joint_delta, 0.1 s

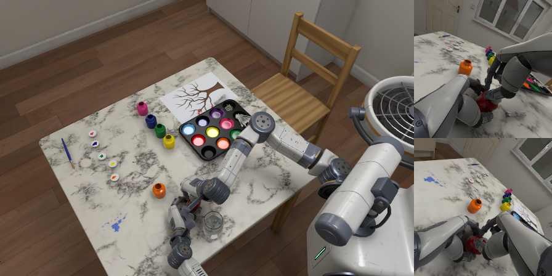R joints 103 27 -98 98 66 -99 109, 501 -106 804, 0 1 -100, 76 -65 0, 0, tips 24 38 121, 19 62 124, 6 45 63, -10 43 55, -22 42 50. L joints 63 21 -66 69 113 -44 12, 500 -106 764, -43 -75 -50, -87 50 -1, 38, tips 16 -17 124, 24 -69 125, 7 -71 125, -10 -42 56, -22 -42 51. Torso joints 358. Camera 375 373 1834, 9 -58 -81, -99 -15 0

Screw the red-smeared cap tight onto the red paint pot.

R499508499511498508484527t490474503i500514502m500499504r500499502l500499501 L501499501492501497498485t503465490i498512497m499513497r500500500l500500500
